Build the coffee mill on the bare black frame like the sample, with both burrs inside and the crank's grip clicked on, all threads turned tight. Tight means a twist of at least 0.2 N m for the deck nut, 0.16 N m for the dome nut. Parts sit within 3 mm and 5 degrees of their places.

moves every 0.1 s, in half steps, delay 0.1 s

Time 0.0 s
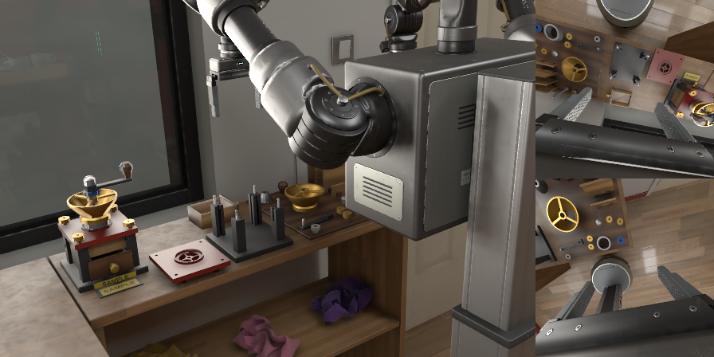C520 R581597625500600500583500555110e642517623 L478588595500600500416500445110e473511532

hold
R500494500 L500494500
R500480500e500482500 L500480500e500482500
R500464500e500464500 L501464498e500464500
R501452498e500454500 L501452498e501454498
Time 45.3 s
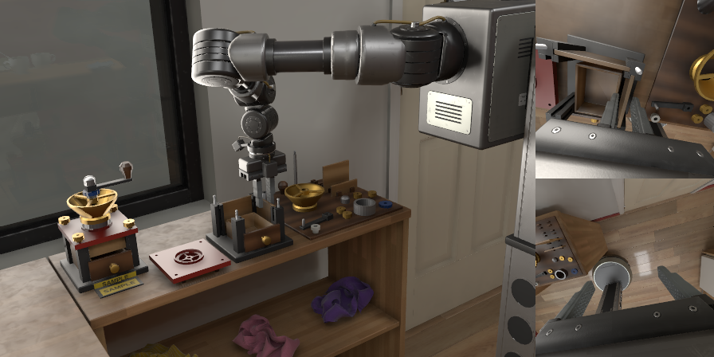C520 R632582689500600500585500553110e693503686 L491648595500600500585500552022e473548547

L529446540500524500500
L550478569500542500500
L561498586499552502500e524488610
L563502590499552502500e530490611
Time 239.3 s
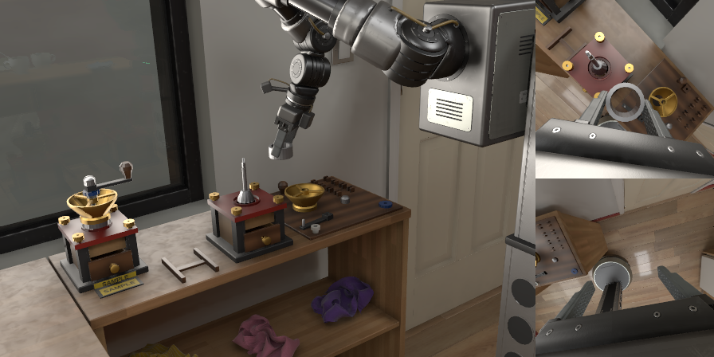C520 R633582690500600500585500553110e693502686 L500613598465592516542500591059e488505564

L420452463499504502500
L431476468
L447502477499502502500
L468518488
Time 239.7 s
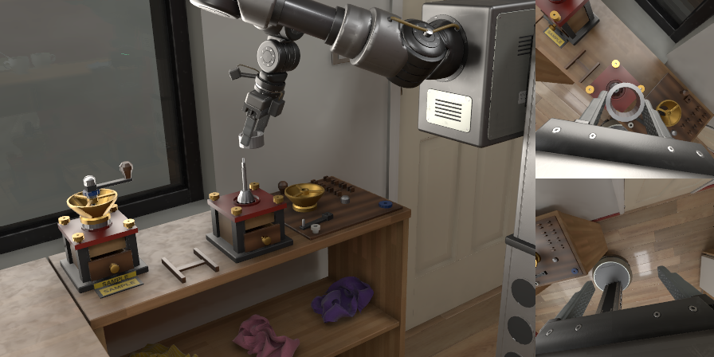C520 R632582689500600500585500553110e693502686 L483604590466592517544500590059e479514532

L487520495
L497512501
hold
hold
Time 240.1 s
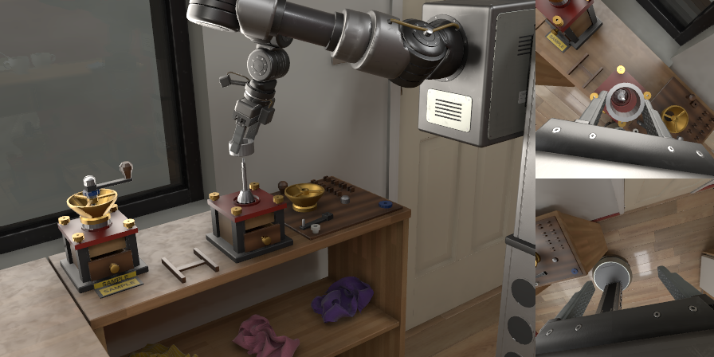C520 R632582689500600500585500553110e693502686 L479608588465592517545501589059e478519528

L503498499
hold
hold
hold
hold
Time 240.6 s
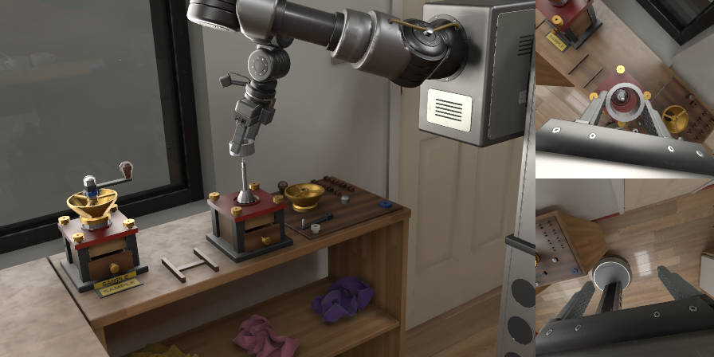C520 R632582689500600500585500553110e693502686 L479608588465592517545500589059e478519528

hold
L501504498502500501500
L501514498
L501524498
L501532498e488536501
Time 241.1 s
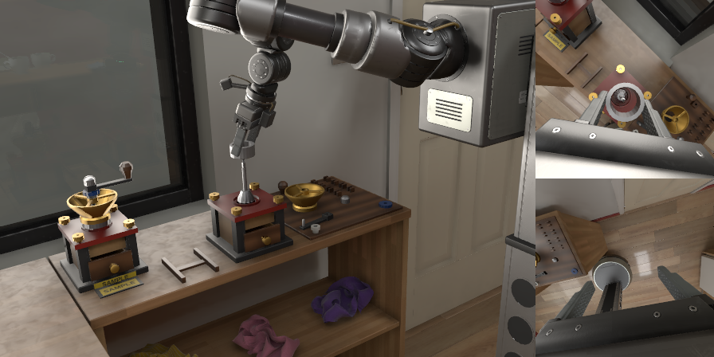C520 R632582689500600500585500553110e693502686 L479610588465592518545500589059e477520528

L500544500e488540505
L500558500e487548511
L500562500e487552507
L501564498e489554503
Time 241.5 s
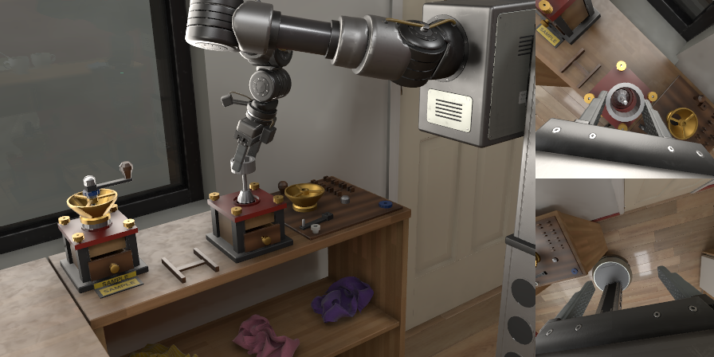C520 R632582689500600500585500553110e693502686 L479621588465592518545500589059e475528530

L501564498e492554507
L500560500e494550503
L502546501e496544498
L503530499
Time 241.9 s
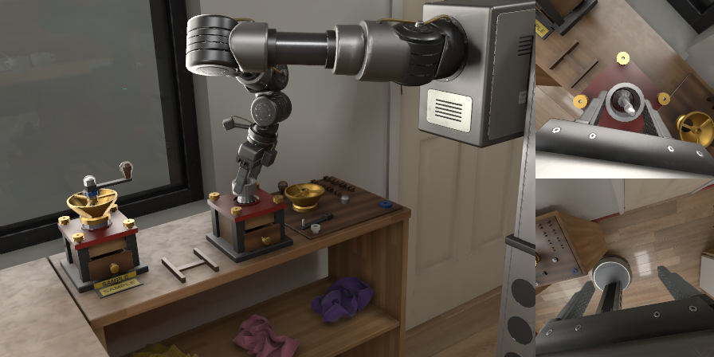C520 R632582689500600500585500553110e693502686 L479635588465592518545500589059e473540532

L501518498
L500512500
hold
L502502501
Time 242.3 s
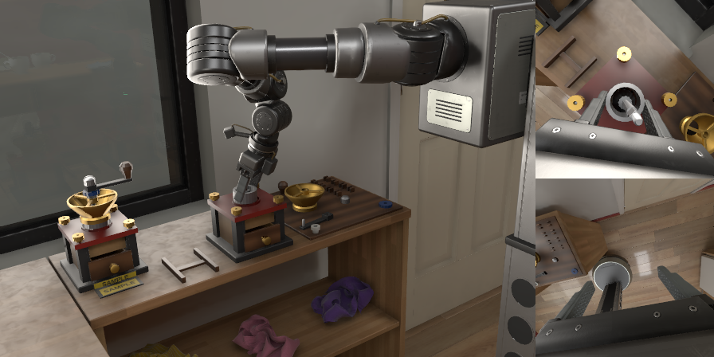C520 R632582689500600500585500553110e693502686 L479639588465592518545500589059e473544532

hold
hold
hold
L500502500
L500504500e501512494
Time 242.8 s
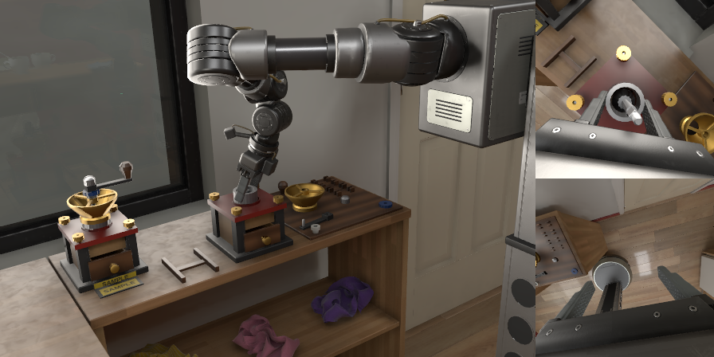C520 R632582689500600500585500553110e693502686 L479639588465592518545500589059e473544532

Le498514495
hold
hold
hold
L498500499500500500511
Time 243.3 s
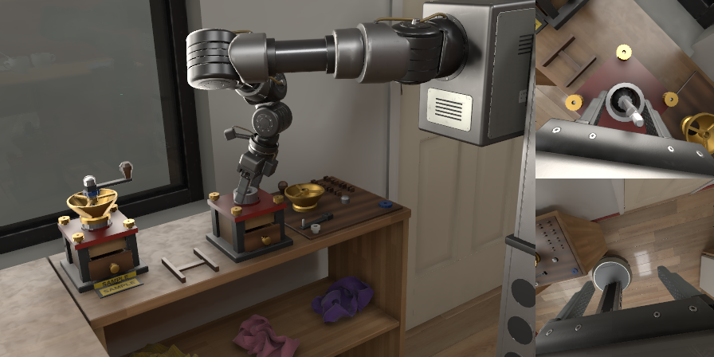C520 R632582689500600500585500553110e693501686 L480640588465592518545500589059e473546532

hold
hold
L500500500
L500490500
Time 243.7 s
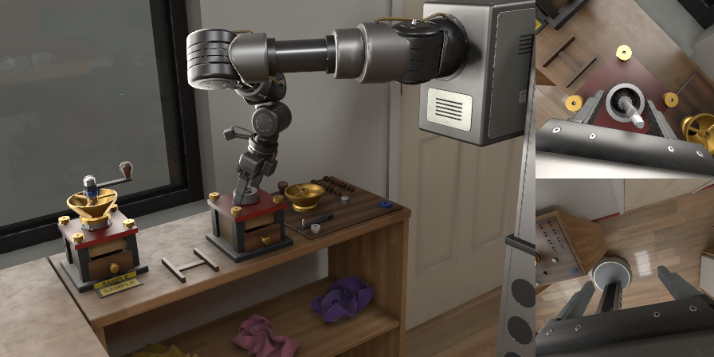C520 R632582689500600500585500553110e693501686 L479640588465592518545500589070e473546531

L500474500
L502446501
L503416499e504456488
L501398498e507440483
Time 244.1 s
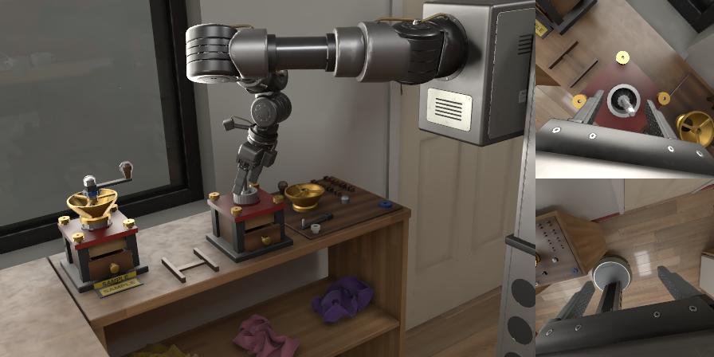C520 R632582689500600500585500553110e693501686 L479631588465592518545500589070e473544530

L501390498e511424483
L512404511499498497460e516420513
L532430533495494493460e516414556
L551472554493490487460e519428598
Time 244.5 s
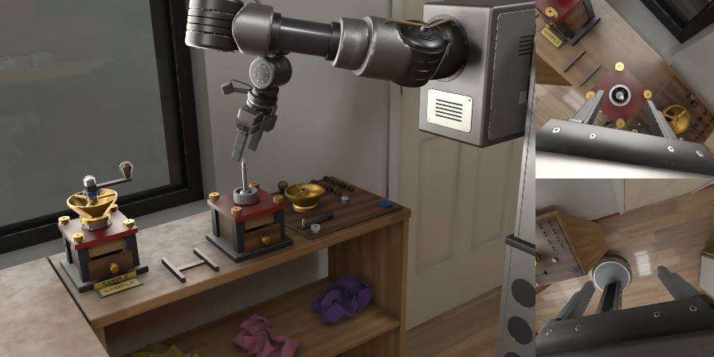C520 R632582689500600500585500553110e693502686 L481611589466592518544499590070e475529528

L561516568492486485460e516458619
L565548570492486485471
L563564565494488486500
L562572562495488484500
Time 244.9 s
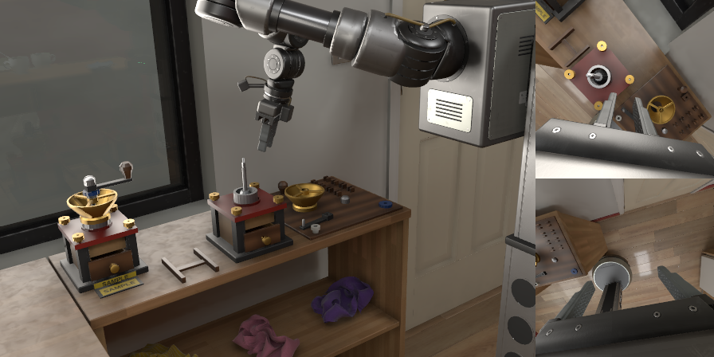C520 R633582690500600500585500553110e693502686 L494615603474596509535500594022e478520551

L560572561497488485500
L560572561497488485500
L561572564497488485500
L560572563497488485500
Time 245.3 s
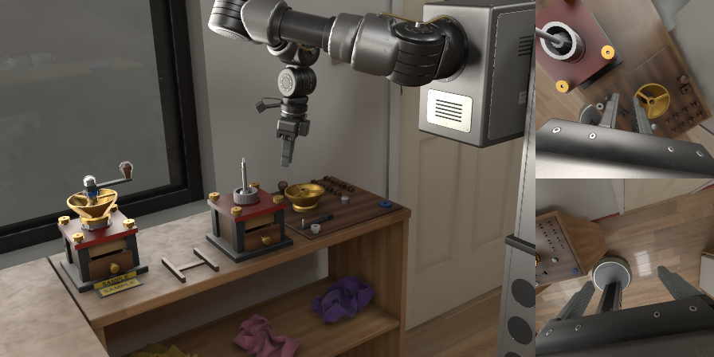C520 R632582689500600500585500553110e693502686 L507631616485599504526500596021e482529573

L560572563498488483500
L557568559499488484500
L552560552499490488500
L539546541500492491500
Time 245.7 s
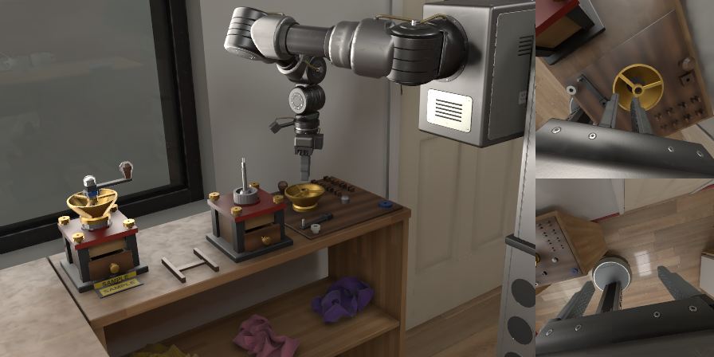C520 R632582689500600500585500553110e693502686 L519646629496600501518500598021e488542589

L526530527501494494500
L513516514500498496500
L506506505
hold
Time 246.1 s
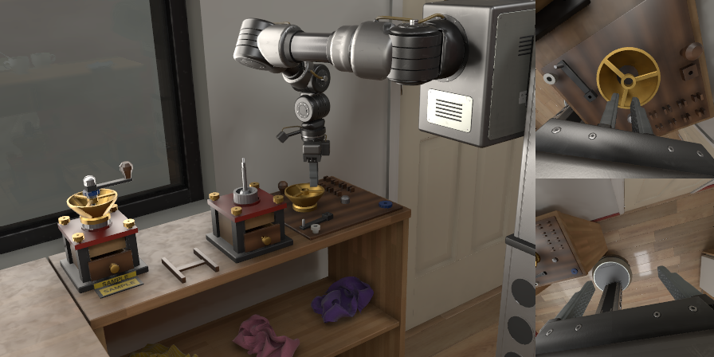C520 R632582690500600500585500553110e693502686 L525652635500600500515500599021e492549595

hold
hold
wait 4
L498510499500498500500
L497520501
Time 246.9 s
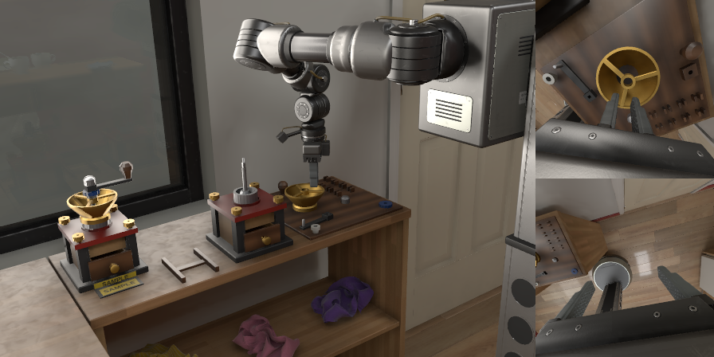C520 R632582689500600500585500553110e693502686 L525652635500600500515500599021e493549595

L497526501
L498526499
L498522499
L500514500
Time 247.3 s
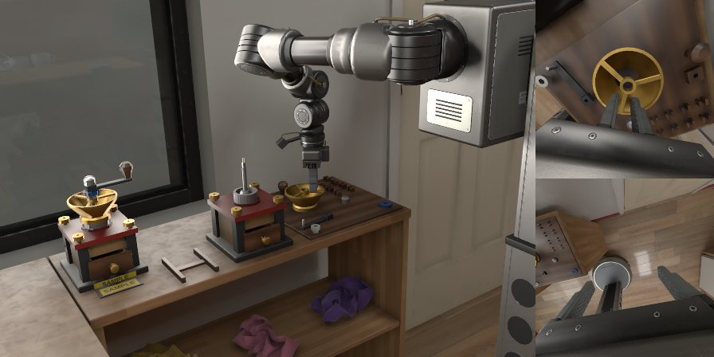C520 R632582689500600500585500553110e693502686 L524657635500600500514500599021e493553595

L500506500
hold
hold
L500500500500500500478
hold
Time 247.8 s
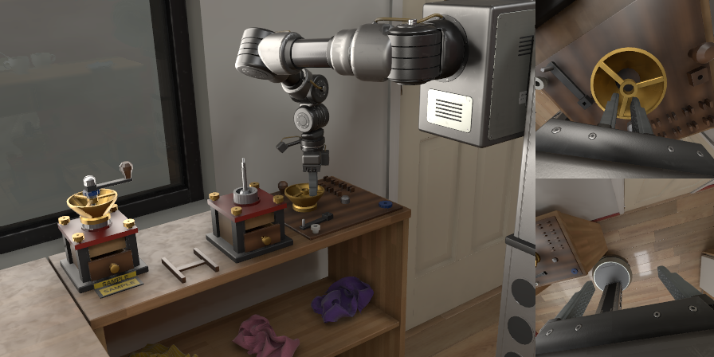C520 R632582689500600500585500553110e693502686 L524659635500600500514500599021e493554595

hold
hold
hold
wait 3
L501484498
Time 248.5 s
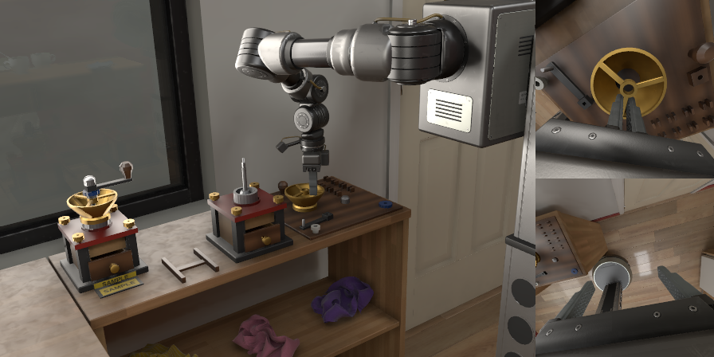C520 R632582689500600500585500553110e693502686 L524659635500600500514500599007e493554595

L501464498e496470495
L494434495500496500500e489448487
L486414484500492500500e484434476
L473410465500486500500
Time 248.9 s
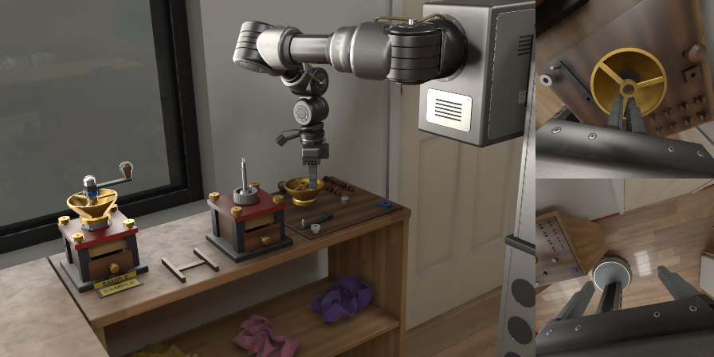C520 R632582690500600500585500553110e693501686 L524652634500600500513500599007e492548594

L460416452500480500500
L452422445500476500500
L448422443499476502500
L450424444499476502500
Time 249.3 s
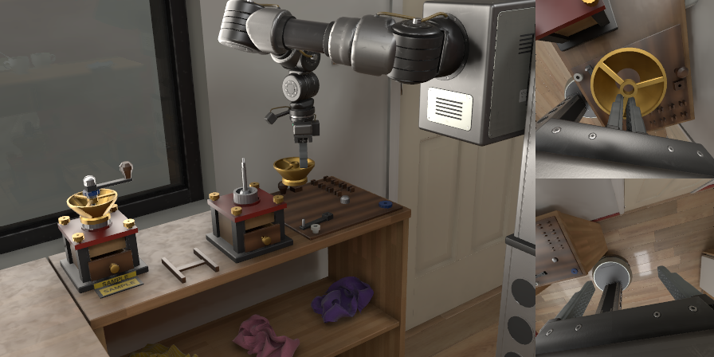C520 R632582689500600500585500553110e693501686 L516634625500600501499499600007e485536581

L452424445500474500500
L451424443500474500500
L449424442498474499500e491446414
L449426442498474499500e500440419
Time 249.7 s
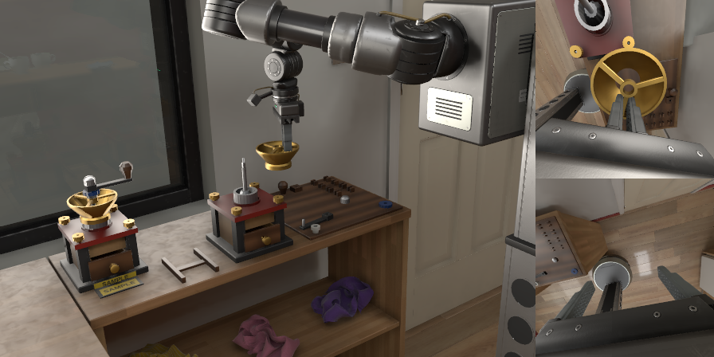C520 R632582690500600500585500553110e693501686 L505617613500600501480499598007e479527563

L449426442500474500500e500454414
L446428440499474502500e501462412
L445440437499472502500e505470417
L449468442500474500500e501492428
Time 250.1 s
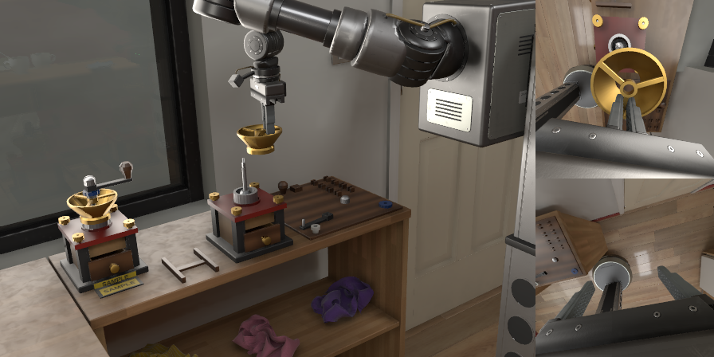C520 R632582689500600500585500553110e693502686 L494602601500600501462499593007e478517544

L457496453500478500500e497512446
L472514472e496514473
L488520489497494501500
L500514500
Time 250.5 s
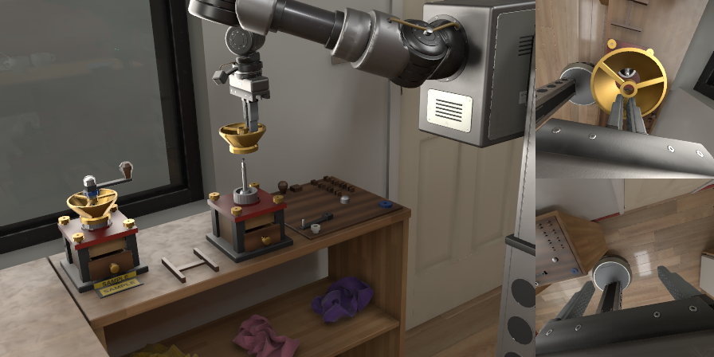C520 R632582689500600500585500553110e693502686 L485600591500600501448499586007e478517532

hold
hold
hold
hold
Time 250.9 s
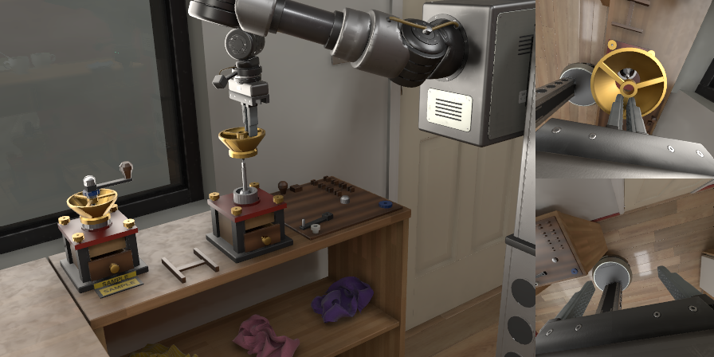C520 R632582690500600500585500553110e693502686 L485602591500600500447500585007e478518532

hold
hold
hold
hold
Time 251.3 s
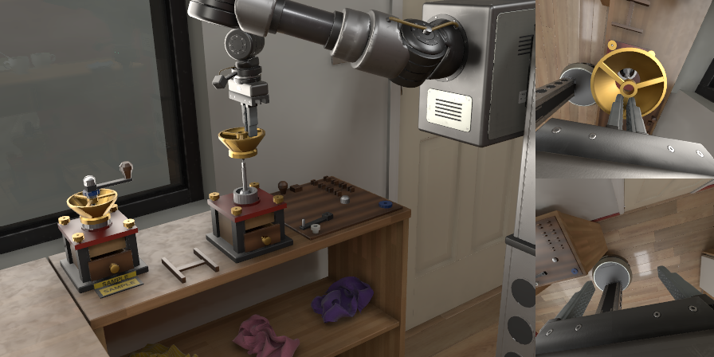C520 R632582689500600500585500553110e693502686 L485602591500600500447500585007e478518532

hold
hold
L498506499
L496514500499502502500
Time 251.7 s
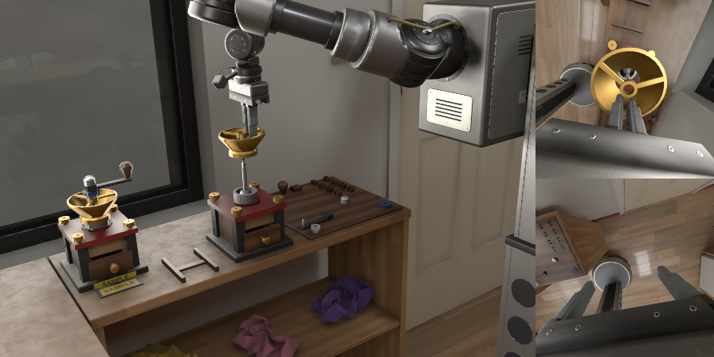C520 R632582689500600500585500553110e693502686 L485602591500600500447500585007e478518532

L496522500
L498532499
L500548500
L500560500
